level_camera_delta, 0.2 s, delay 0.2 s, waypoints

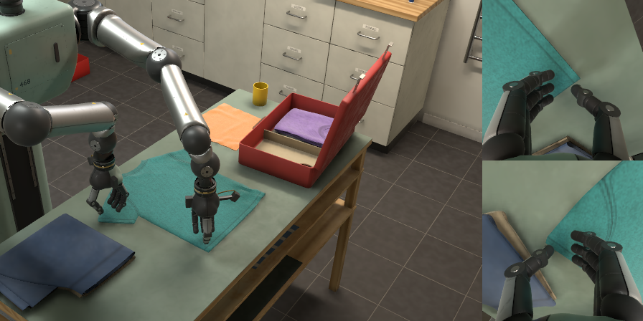R -341 1149 1368, -2 100 -2, 74 3 67, 27, tips 0 -23 145, 23 22 147, 0 21 147, -23 22 146. L -50 1148 1264, 1 100 -3, 18 -3 -98, 27, tips 0 23 145, 23 -22 147, 0 -21 147, -23 -22 146. Base. Camera 1190, 3 58 82, 100 -5 0

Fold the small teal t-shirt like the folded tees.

R503517503500500500501t500500500i500500500m500500500r500499500 L501518500500500500501t500500500i500500500m500500500r500500500 B500500500
